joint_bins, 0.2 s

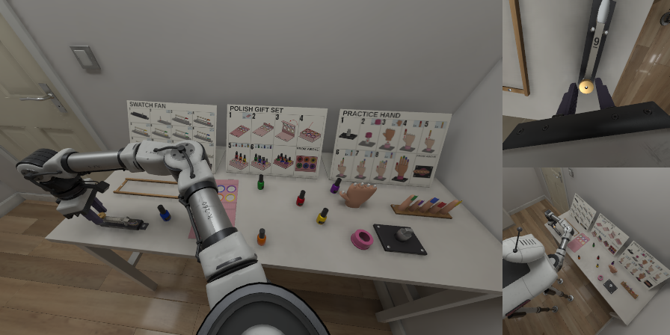R joints -30 99 -95 74 -79 88 166, 482 564 49, 0 0 -100, -88 -47 0, 33. Torso joints 527. Base. Camera 253 13 545, 73 11 -67, 15 -99 0

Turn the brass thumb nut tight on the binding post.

128 126 131 127 127 131 67 90 128 128 128 128
